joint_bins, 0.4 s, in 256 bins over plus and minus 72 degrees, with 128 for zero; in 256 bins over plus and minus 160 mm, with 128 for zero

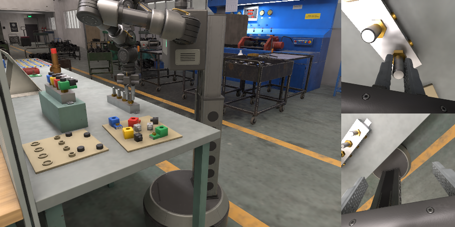R joints 127 34 -85 142 -78 38 -156, 334 -194 1163, 0 0 -100, 0 -100 0, 110. L joints 104 6 -119 137 -61 -10 111, 323 106 922, 0 0 -100, -97 25 0, 19. Torso joints 761. Base. Camera 269 1306 1253, -12 -94 -33, -99 13 0

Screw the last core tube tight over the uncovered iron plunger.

128 128 128 128 128 128 128 255 126 129 130 128 126 128 49 0 128 128 128 128
